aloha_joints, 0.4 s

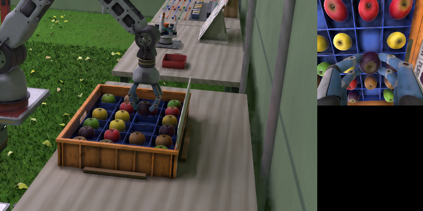R joints 7 29 103 0 47 -6, 840 -61 134, 1 0 -100, 100 -1 1, 38, tips 18 -27 146, 18 27 146, -18 26 146, -18 -27 146. Torso joints 378. Base. Camera 1075 -1788 797, -10 93 -35, 99 13 6
[0.114, 0.513, 1.795, 0.007, 0.829, -0.109, 0.30, 0.018, -0.027, 0.146, 0.018, 0.027, 0.146, -0.018, 0.026, 0.146, -0.018, -0.027, 0.146, 0.378, 0.000, 0.000, 0.000]

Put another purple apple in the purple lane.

[0.193, 0.604, 1.805, 0.002, 0.726, -0.184, 0.19, 0.018, -0.010, 0.140, 0.018, 0.002, 0.137, -0.018, 0.001, 0.136, -0.018, -0.002, 0.136, 0.378, 0.000, 0.000, 0.000]
